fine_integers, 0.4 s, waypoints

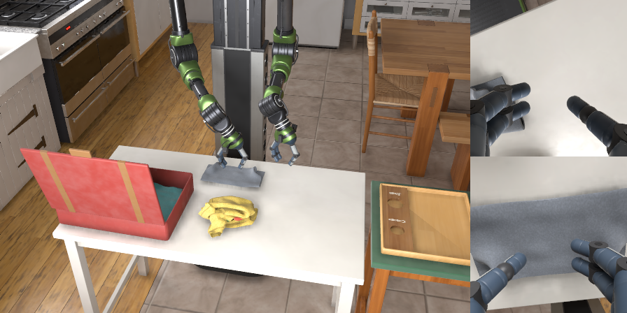R 388 79 62, 0 -1 -100, -3 -100 1, 49, tips 0 -34 145, 12 33 146, -12 33 146. L 362 288 98, 0 0 -100, 42 91 0, 40, tips 0 29 145, 12 -28 146, -12 -28 146. Base. Camera 2012 488 1232, -81 -20 -56, -23 97 -1
38759,7932,6229,31339,-518,-26,4940,0,-3370,14526,1151,3273,14637,-1152,3288,14636,36232,28760,9789,6755,30660,17,4028,0,2925,14506,1151,-2840,14624,-1152,-2786,14619,0,0,0

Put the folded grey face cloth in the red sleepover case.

38779,7874,2309,31441,-537,50,4992,0,-3397,14530,1152,3302,14639,-1151,3317,14638,36254,28755,9776,6756,30660,16,4022,0,2918,14510,1152,-2917,14650,-1151,-2770,14622,-11,7,0
